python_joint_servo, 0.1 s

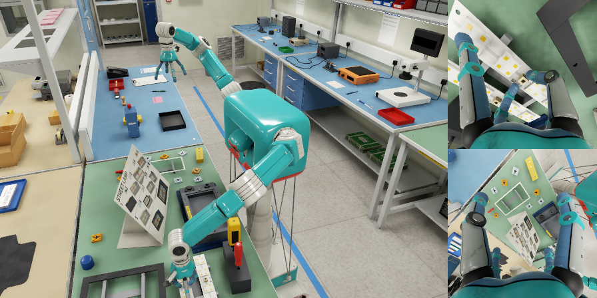R joints 148 89 -106 97 -49 115 129, 318 -373 540, 0 0 -100, 0 100 0, 126, tips 0 -73 123, 72 0 123, 0 72 123, -72 0 123. L joints 85 53 -122 64 -57 51 7, 538 413 41, -1 0 -100, 99 -12 -1, 21, tips 0 17 123, 90 0 114, 0 -17 123, -92 0 112. Torso joints 529. Base. Camera 677 1159 1071, -32 -79 -53, -92 39 -3
right.servo_j([2.578, 1.549, -1.857, 1.696, -0.858, 2.010, 2.256])
right.gripper.move(0.126)
right.move_thumb(0.000, -0.073, 0.123)
right.move_index(0.072, 0.000, 0.123)
right.move_middle(0.000, 0.072, 0.123)
right.move_ring(-0.072, 0.000, 0.123)
left.servo_j([1.487, 0.927, -2.134, 1.118, -0.995, 0.894, 0.116])
left.gripper.move(0.021)
left.move_thumb(0.000, 0.017, 0.123)
left.move_index(0.090, 0.000, 0.114)
left.move_middle(0.000, -0.017, 0.123)
left.move_ring(-0.092, 0.000, 0.112)
torso.move(0.529)
base.move(0.000, 0.000, 0.000)

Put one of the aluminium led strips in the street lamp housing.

left.servo_j([1.486, 0.926, -2.133, 1.117, -0.995, 0.893, 0.116])
left.gripper.move(0.013)
left.move_thumb(0.000, 0.013, 0.123)
left.move_index(0.097, 0.000, 0.108)
left.move_middle(0.000, -0.013, 0.123)
left.move_ring(-0.096, 0.000, 0.108)
